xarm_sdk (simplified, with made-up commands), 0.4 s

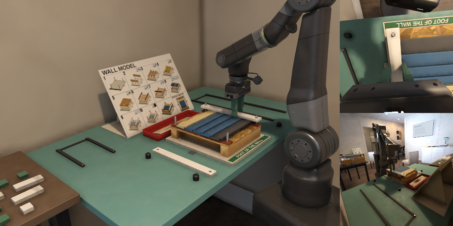R 404 -26 81, 0 0 -100, -25 97 0, 29. Base. Camera -444 788 534, 80 -48 -36, -53 -85 -5
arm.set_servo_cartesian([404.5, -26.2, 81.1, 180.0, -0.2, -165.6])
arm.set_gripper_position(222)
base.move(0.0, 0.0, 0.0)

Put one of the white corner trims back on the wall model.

arm.set_servo_cartesian([403.7, -26.5, 81.5, 180.1, -0.3, -165.7])
arm.set_gripper_position(353)
base.move(0.0, 0.1, 0.0)
